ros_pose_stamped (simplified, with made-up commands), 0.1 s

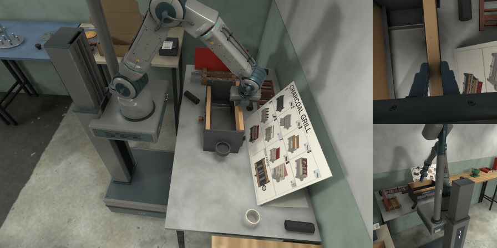R 517 26 165, -3 38 -93, 100 4 -1, 17. Base. Camera 372 -680 857, -8 63 -77, 99 12 0
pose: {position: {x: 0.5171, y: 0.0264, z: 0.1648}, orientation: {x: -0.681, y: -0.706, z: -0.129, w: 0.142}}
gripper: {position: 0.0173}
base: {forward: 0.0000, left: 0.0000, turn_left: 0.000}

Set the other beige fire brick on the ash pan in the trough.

pose: {position: {x: 0.5161, y: 0.0255, z: 0.1527}, orientation: {x: -0.680, y: -0.708, z: -0.131, w: 0.143}}
gripper: {position: 0.0003}
base: {forward: -0.0002, left: 0.0000, turn_left: -0.001}
